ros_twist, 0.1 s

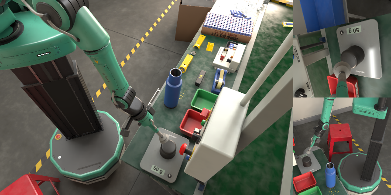R 410 446 152, 36 45 -82, -63 -53 -57, 40. Camera 687 294 908, -54 15 -83, 29 96 -1

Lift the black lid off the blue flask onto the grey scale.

twist: {linear: {x: -0.040, y: -0.059, z: 0.078}, angular: {x: 0.55, y: -0.43, z: 0.06}}
gripper: {position: 0.040}
